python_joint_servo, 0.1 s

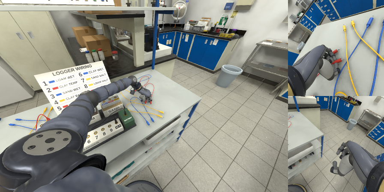R joints 54 64 -18 114 80 -90 43, 499 -300 300, 0 35 -94, 100 0 0, 15, tips 17 26 106, 17 68 108, 6 44 74, -9 40 66, -22 39 60. L joints 57 48 -61 63 102 -64 -64, 610 317 -5, 0 0 -100, -43 90 0, 0, tips 18 -34 106, 19 -56 107, 6 -44 69, -10 -40 61, -21 -40 55. Torso joints 711. Base. Head 31 42. Camera 121 43 569, 64 38 -67, 52 -86 0
right.servo_j([0.936, 1.116, -0.322, 1.988, 1.399, -1.575, 0.753])
right.gripper.move(0.015)
right.move_thumb(0.017, 0.026, 0.106)
right.move_index(0.017, 0.068, 0.108)
right.move_middle(0.006, 0.044, 0.074)
right.move_ring(-0.009, 0.040, 0.066)
right.move_little(-0.022, 0.039, 0.060)
left.servo_j([0.999, 0.830, -1.060, 1.093, 1.784, -1.112, -1.110])
left.gripper.move(0.000)
left.move_thumb(0.018, -0.034, 0.106)
left.move_index(0.019, -0.056, 0.107)
left.move_middle(0.006, -0.044, 0.069)
left.move_ring(-0.010, -0.040, 0.061)
left.move_little(-0.021, -0.040, 0.055)
torso.move(0.711)
base.move(0.000, 0.000, 0.000)
head.move(0.542, 0.734)

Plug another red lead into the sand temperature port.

right.servo_j([0.937, 1.115, -0.322, 1.988, 1.398, -1.575, 0.754])
right.move_thumb(0.017, 0.026, 0.107)
right.move_index(0.018, 0.068, 0.108)
right.move_middle(0.007, 0.044, 0.074)
right.move_ring(-0.009, 0.041, 0.065)
right.move_little(-0.021, 0.039, 0.060)
left.servo_j([1.000, 0.830, -1.061, 1.093, 1.783, -1.111, -1.108])
left.move_thumb(0.018, -0.043, 0.102)
left.move_index(0.021, -0.046, 0.102)
left.move_middle(0.006, -0.044, 0.066)
left.move_ring(-0.010, -0.040, 0.059)
left.move_little(-0.021, -0.040, 0.053)
